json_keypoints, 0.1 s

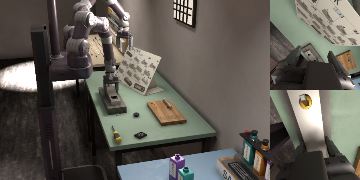R 283 50 70, 1 0 -100, 100 0 1, 68. L 433 289 314, -1 -1 -100, 73 -68 0, 94. Base. Camera -86 -2019 938, 23 90 -38, 97 -25 0
{"right": {"points": [282.5, 49.8, 189.8, 239.5, 49.7, 69.5, 327.3, 49.8, 70.1]}, "left": {"points": [434.3, 290.2, 433.8, 475.1, 250.4, 313.8, 391.5, 327.9, 313.8]}, "base": [0.0, 0.0, 0.000]}

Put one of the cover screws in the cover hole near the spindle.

{"right": {"points": [283.3, 49.7, 201.0, 240.2, 49.7, 80.7, 328.0, 49.8, 81.3]}, "left": {"points": [434.3, 289.9, 433.9, 475.1, 250.2, 313.9, 391.5, 327.7, 314.0]}, "base": [0.1, -0.1, 0.000]}
